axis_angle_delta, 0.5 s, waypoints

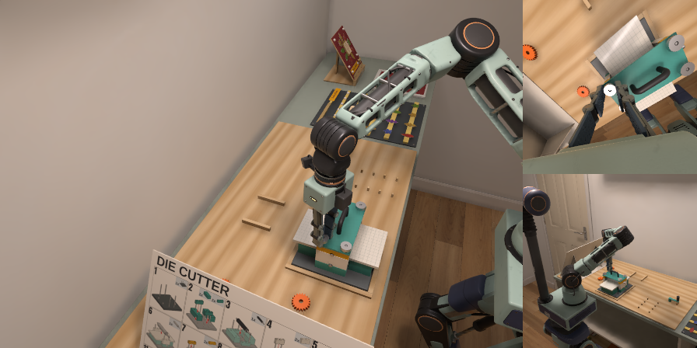R 475 117 969, 0 0 -100, -37 -93 0, 24. Base. Camera 338 681 1657, 35 -67 -65, -90 -43 -4

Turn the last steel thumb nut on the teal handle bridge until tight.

position: -0.1 0.1 -0.1; rotation: 0.00 0.00 -1.00 60.4; gripper: 0.0
base: 0.0 0.0 0.0
